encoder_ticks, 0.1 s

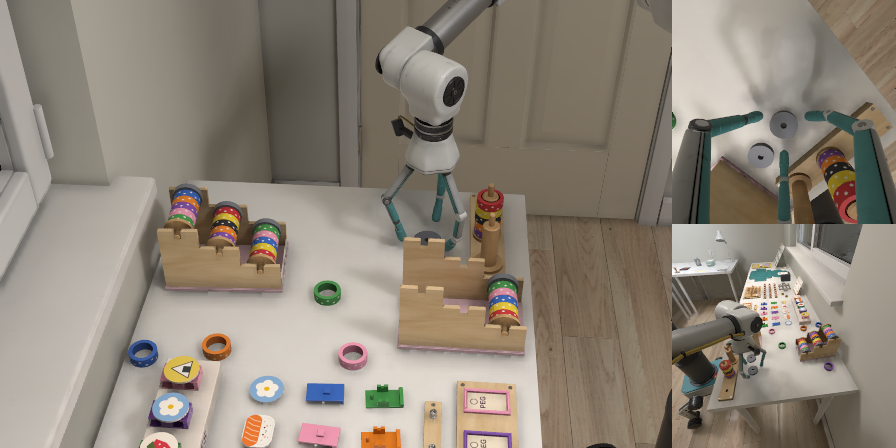R joints 69 79 -88 113 -103 72 36, 386 -352 28, 0 0 -100, -100 0 0, 73, tips 0 -43 200, 37 21 199, -37 22 199. Torso joints 325. Base. Camera 712 891 1115, -10 -76 -64, -99 15 -2
2837,2947,1048,3335,873,2873,2462,73,0,-43,200,37,21,199,-37,22,199,325,0,0,2048

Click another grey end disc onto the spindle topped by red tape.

2827,2941,1043,3327,864,2859,2463,67,0,-38,200,32,19,200,-33,19,200,325,0,0,2048
